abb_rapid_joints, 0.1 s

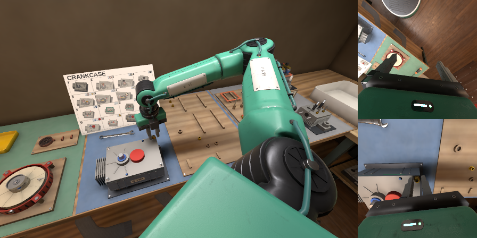R joints 107 64 -118 121 -91 75 77, 479 -324 102, 0 -1 -100, -37 -93 1, 22. L joints 151 55 -124 108 126 -99 46, 465 316 429, 0 0 -100, 0 100 0, 110. Torso joints 631. Base. Head -49 42. Camera 109 -63 598, 49 -55 -68, -75 -66 0
T_ROB_R: MoveAbsJ [106.8,64.3,-118.2,120.8,-90.6,75.5,76.7], vmax, fine, tool0;
T_ROB_R: g_MoveTo 22.0;
T_ROB_L: MoveAbsJ [151.3,54.8,-123.7,108.3,126.2,-98.8,46.1], vmax, fine, tool0;
T_ROB_L: g_MoveTo 110.0;
Set_torso [630.8];
Set_base [0.0,0.0,0.0];
Set_head [-48.7,42.4];

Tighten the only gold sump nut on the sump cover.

T_ROB_R: MoveAbsJ [106.7,64.3,-117.8,120.9,-90.7,75.7,49.0], vmax, fine, tool0;
T_ROB_L: MoveAbsJ [151.4,54.7,-123.7,108.2,126.3,-98.9,46.1], vmax, fine, tool0;
Set_torso [629.3];
Set_base [0.1,-0.1,0.0];
Set_head [-48.5,42.4];
